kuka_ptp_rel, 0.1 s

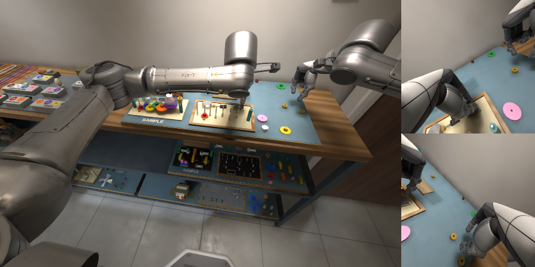R joints 69 68 -59 112 66 -67 48, 698 -253 953, 0 0 -100, 97 26 0, 15, tips 15 29 135, 16 73 135, 7 47 80, -11 44 71. L joints 79 31 -66 107 49 -89 91, 660 -61 937, 0 -14 -99, -100 0 0, 0, tips 17 -39 134, 18 -58 135, 7 -49 68, -11 -46 61. Torso joints 598. Base. Camera 135 11 1296, 67 11 -74, 16 -99 0

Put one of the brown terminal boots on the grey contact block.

R: GRIP(14.5)
